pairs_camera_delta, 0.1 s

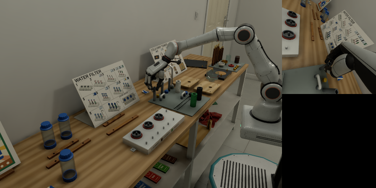R 92 -37 1510, 0 89 45, -96 12 -24, 9, tips 22 51 176, 33 82 177, 9 80 177, -14 58 83, -31 58 75. Base. Camera 1517, 0 -90 -44

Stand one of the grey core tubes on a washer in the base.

position x=+0 y=-14 z=-8 grip=-9 thumb thumb_x=+1 thumb_y=+8 thumb_z=-2 index index_x=-1 index_y=-4 index_z=-1 middle middle_x=+0 middle_y=-4 middle_z=-2 ring ring_x=+0 ring_y=+1 ring_z=-2 little little_x=+0 little_y=+0 little_z=-1 | base forward=+0 left=+0 turn_left=+0.0
